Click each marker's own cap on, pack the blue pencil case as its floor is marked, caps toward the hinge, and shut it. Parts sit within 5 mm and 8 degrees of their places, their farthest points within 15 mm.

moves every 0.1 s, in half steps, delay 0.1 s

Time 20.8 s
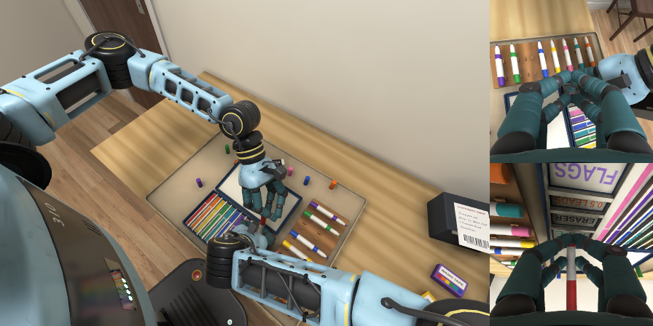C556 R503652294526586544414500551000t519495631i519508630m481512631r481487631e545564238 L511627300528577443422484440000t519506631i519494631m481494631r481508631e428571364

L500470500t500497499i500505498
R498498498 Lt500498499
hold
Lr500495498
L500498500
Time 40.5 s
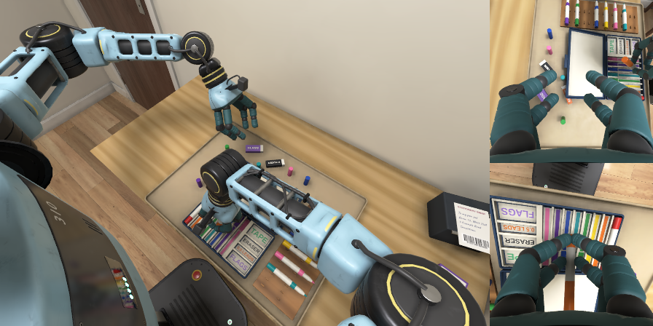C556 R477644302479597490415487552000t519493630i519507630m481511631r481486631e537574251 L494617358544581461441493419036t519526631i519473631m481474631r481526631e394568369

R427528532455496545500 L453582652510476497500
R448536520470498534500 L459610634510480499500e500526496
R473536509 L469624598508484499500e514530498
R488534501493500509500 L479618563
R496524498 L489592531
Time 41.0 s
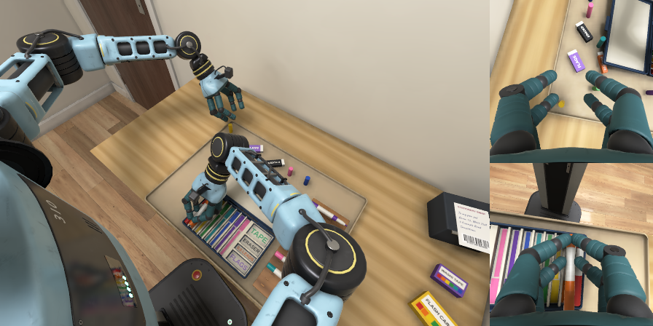C556 R463649308453579461419479555000t519493630i519507630m481511631r481486631e522587263 L486632387551581471453498412036t519526631i519474631m481474631r481526631e391572368

R500516498 L495560511
R500508498 L496532502504498500500
hold
hold
L500500496
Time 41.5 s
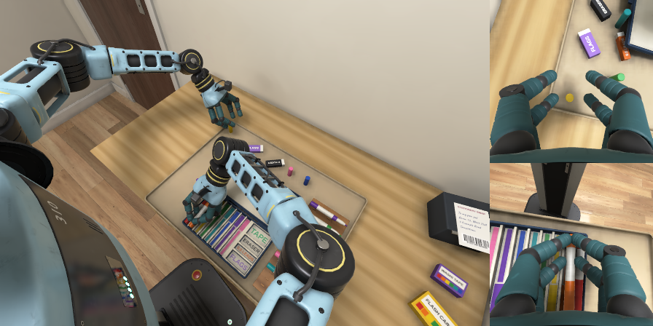C556 R462653308452578460419479555000t519493630i519507630m481511631r481486631e520589263 L484645392552582474455500410036t519526631i519474631m481474631r481526631e393576368

hold
hold
hold
hold
R502500496 L502498496
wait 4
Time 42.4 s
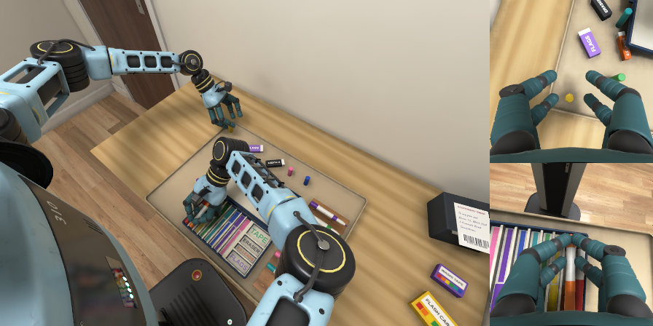C556 R463653308452578460419479555000t519493630i519507630m481512631r481486631e521589263 L485645391552582475456500410036t519526631i519474631m481474631r481526631e393576368

R500498496t500501500i500499499m500497499r500504499 L502508500t500495500i500505500m500505500r500495500
R500496496t500494501i500506501m500503500r500498500 L502518502
Rt500486501i500513501m500509500r500493500 L502526504t500495500i500505500r500495500
R500494498t500485501i500515501m500511500r500491500 L500528502t500495500i500505500m500505500r500495500
R500490498t500489500 L500524500t500495500i500505500m500505500r500495500
R500484498r500496500 L500518496t500495500i500505500r500495500
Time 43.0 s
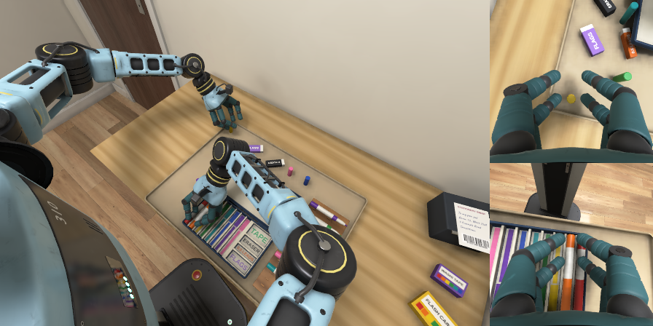C556 R463653308452578460419479555018t519482631i519516631m481518631r481481631e521589263 L485649392552582475456500410025t519520631i519479631m481479631r481521631e395578368

R506470495500504500500 L500510496t500495500i500505500m500505500r500495500
R513458492498510500500e525478489 Lt500495500i500505500m500505500r500495500
R534458484496524502500e548480464 Lt500495500i500505500r500495500
R556466476493540505500e567488436 Lt500495500i500505500m500505500r500495500
R581480465491558509500e584494406 L500498498t500495500i500505500m500500501r500499500
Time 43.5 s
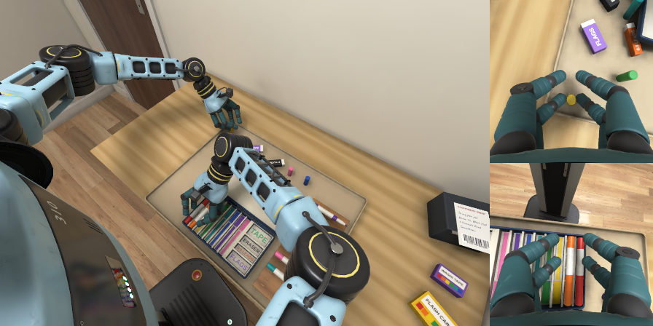C556 R464647307450578462422479559029t519477631i519523631m481523631r481477631e525586261 L485651392552582475456500410010t519512631i519486631m481485631r481514631e396579368

R596490459489570509500e585502384 Lt500495500i500505500m500499500
R606494456487576512500e580502368 Lt500495500i500505500m500500499
R610496455485578512500e565504362 Li500505500m500500499
R610498455485578512500e553496361 L498492498t500499499i500503498m500505498r500496498
R612500455485580510500 L498482498t500496497i500507496m500510497r500491496
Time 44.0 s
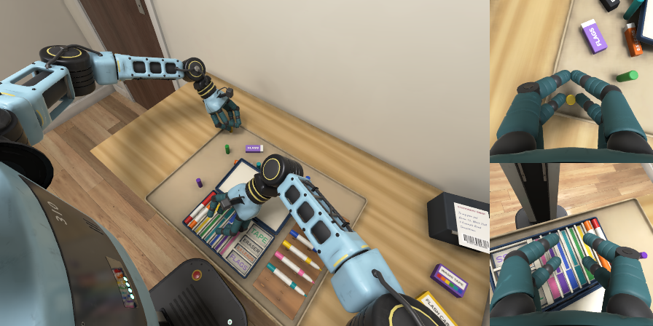C556 R482644301433572484458481589030t519477631i519523631m481523631r481477631e541586238 L485651392552582475456500410000t519506631i519492632m481485631r481514632e396579368

R612500455487580510500 L500456498t500498498i500504497m500507498r500494497
R614498455487580510500 L500432496t500498499r500494498
R613498453487578512500 L500412496i500503499
R613500453487578512500 L500410496
R612506455487578512500 L500426498
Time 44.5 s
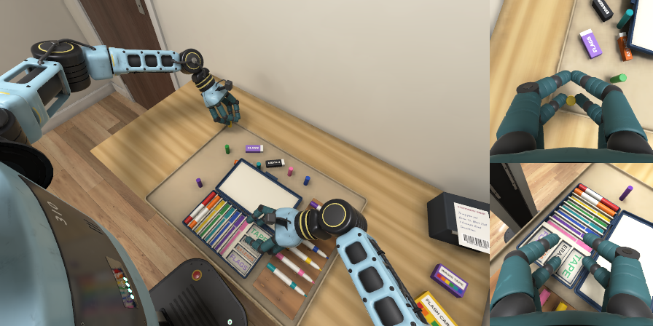C556 R505644293428567517513489599030t519477631i519523631m481523631r481477631e547584211 L485643392552582475456501410000t519506630i519493630m481487631r481512631e393576368

R606514458487574510500e488480411 L500450498
R589522466489562507500 L500472498
R569528472491548505500
R542524483494530503500
R521516492
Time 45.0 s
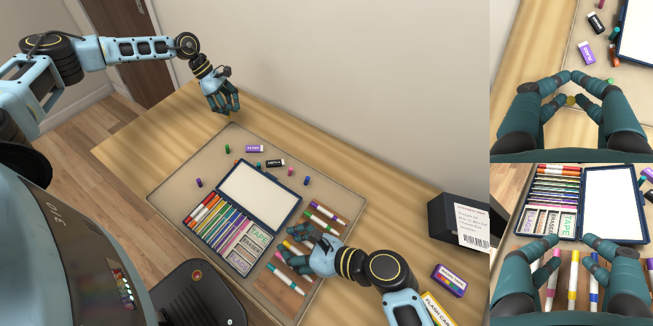C556 R525647287438565544557499582030t519477631i519523631m481523631r481477631e545581193 L485633392552582475456501410000t519506630i519493631m481487631r481512631e391572368

R507508495500508500500
R502504498
hold
hold
hold
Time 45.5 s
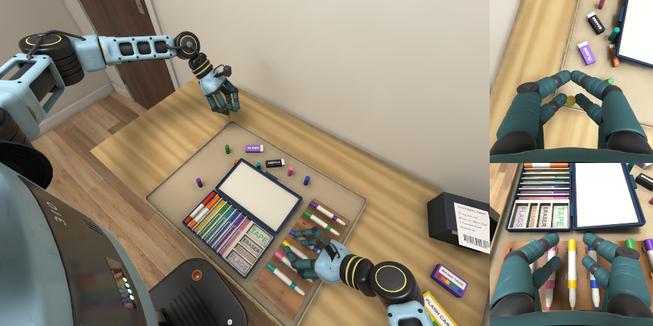C556 R528649286441566548563500578030t519477631i519523631m481523631r481477631e544581191 L485633392552582475456500410000t519506630i519493631m481487631r481512631e391572368

hold
hold
R498498500 L498500500
hold
hold
L498498498
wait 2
R498512498500498500500t500505500i500494500m500495500r500505500
R500524498 L498496498
R500532500t500505500m500495500r500505500 L500492498
R500530500t500505500i500494500m500495500r500505500 L500486498
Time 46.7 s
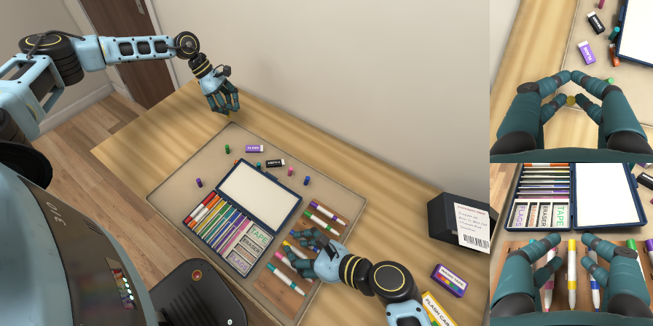C556 R528651286441566547562500578023t519480631i519519631m481520631r481480631e545582192 L485633392552582475456500410000t519506630i519493631m481487631r481512631e391572368

R500522498t500505500i500494500m500495500r500505500 L500482498
Rt500505500i500494500m500495500r500505500 L498478498
Rt500505500i500494500m500495500r500505500 L499474494
Rt500505500i500494500m500495500r500505500 L501474490
Rt500505500i500494500m500495500r500506500 L505474475498504502500
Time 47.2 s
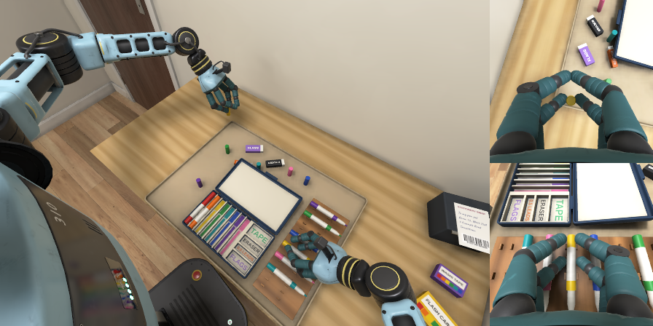C556 R528654286441565547562500578008t519487631i519511631m481514631r481485631e544584193 L485629392552582475456501410000t519506630i519493631m481487631r481512631e391571368

Rt500505500i500494500m500501500r500501500 L510474461496506502500
Rt500505500m500501499r500501499 L514474444496508502500
Rt500501499i500497498m500495498r500506498 L516472432496510500500
Rt500502498i500495497m500492497r500508497 L518474426496510500500
Rm500492498 L519474421496512500500
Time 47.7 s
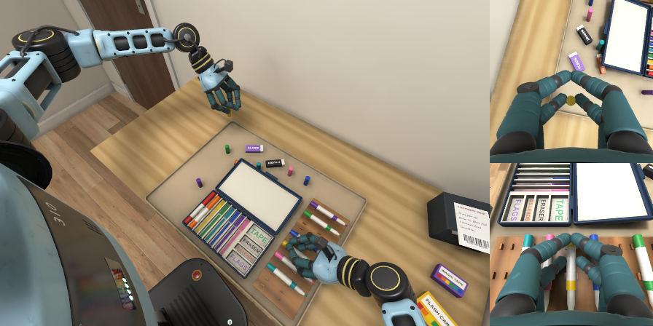C556 R528654286441566547562500578000t519493631i519506632m481513631r481486632e544584194 L487624384550582472452499412000t519506630i519493631m481487631r481512631e390570368

R500498500t500503499i500495498r500509497 L521474421494512501500
R500492500m500493498 L521474421494512501500e510486503
R498476500 L519476421494512501500e517486504
R496458498502498498500r500508498 L517478422496512502500e519488504
R490438499503492490500 L517484422496512502500e523498503
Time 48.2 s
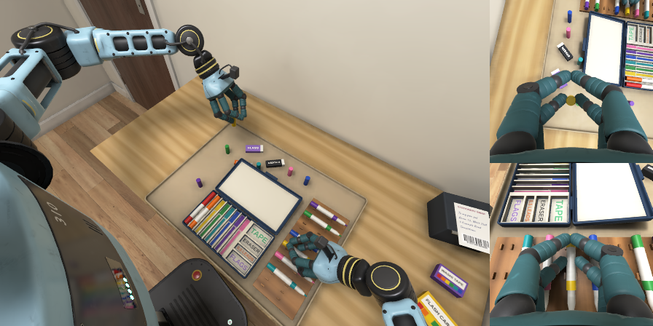C556 R528654286441566547562500578000t519493631i519505631m481512631r481487631e544583193 L491619369547581465446496416000t519506630i519493631m481487631r481512631e391568368

R482428502504482479500 L517490422496512500500
R469430508506468465500 L519496421494512501500
R457440509507456453500r500508497 L519498423494510501500
R451460510510448443500e513470525 L519498421494512501500
R449478510511444438500t500502499e514476535 L517498422496512500500
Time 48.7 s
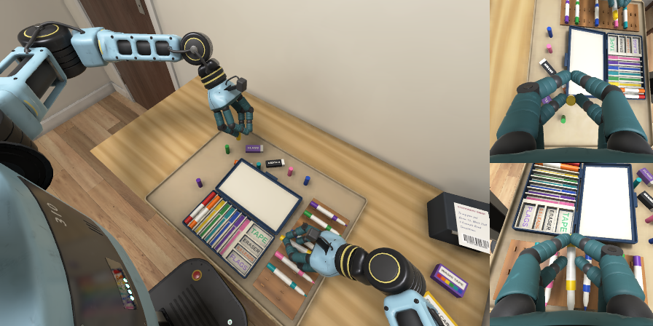C556 R524641287446574541549488586000t519493631i519505631m481512631r481487632e546578192 L495617353543581460439493421000t519506630i519493631m481487631r481512631e395568369

R449496510513440436500i500496498e515480543 L517498422496512500500
R449506510513440434500 L517498422496512500500
R451510508512438432500 L519498423496510500500
R455512509512440432500 L519498421496510502500
R457514509512440432500 L517500422494510503500
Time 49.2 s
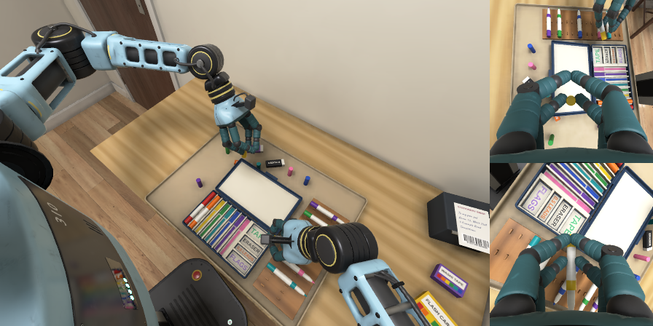C556 R515640289469590530502469595000t519493631i519505631m481512631r481487632e548574199 L499617338539580454433490426000t519506630i519493631m481487631r481512631e401569369

R461514509513440434500t500502499 L517500422494512501500
R463514508513440434500 L517500422494512501500e544498497
R467514510513440434500 L519498421496512500500e550500494
R469516512512440432500 L519500421496512500500e550498494
R471518513513440434500 L519502423496512500500e549502492
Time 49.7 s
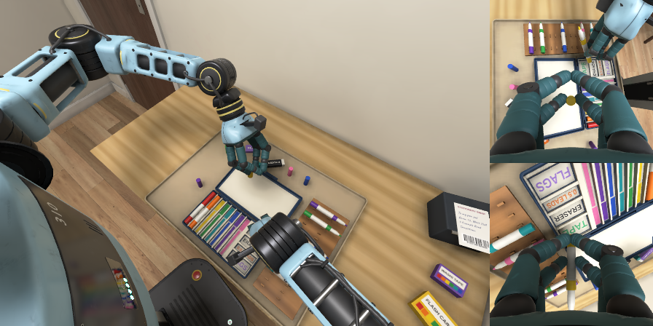C556 R508644290499595531449473582000t519492631i519505631m481512631r481487632e549574212 L503617322534579449428487432000t519506630i519493631m481487631r481512631e410569369

R473524513511444438500 L517506424496510500500e549506490
R477524511510452447500 L518506428496510500500
R483524508508464461500 L513510438496508500500
R491520505505478473500 L511508452496506500500
R494516503502488486500 L507506469498504500500
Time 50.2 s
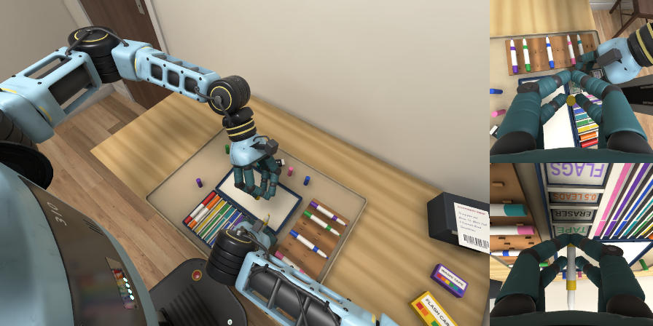C556 R503648293523588542417495556000t519492631i519505631m481512631r481487632e548577225 L507619308530578444423485438000t519506630i519493631m481487631r481512631e420570367

L502504484
R498504498
Rt500501499
hold
Ri500497498
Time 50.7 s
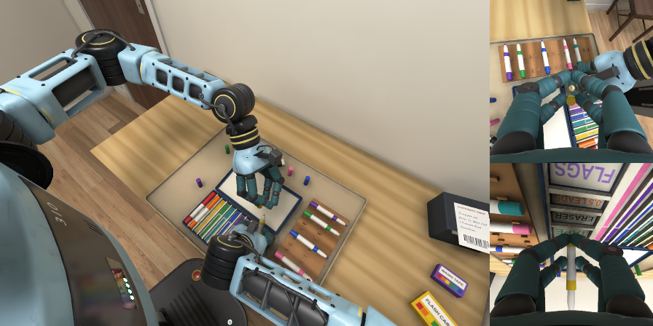C556 R503650294527586544414500551000t519492630i519505631m481512631r481487632e547579227 L508620304528577443422484439000t519506630i519493631m481487631r481512631e423571366

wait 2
L508498485
L519498472498502500500
L519504470
L511512477
R498502498t500502500 L502526486
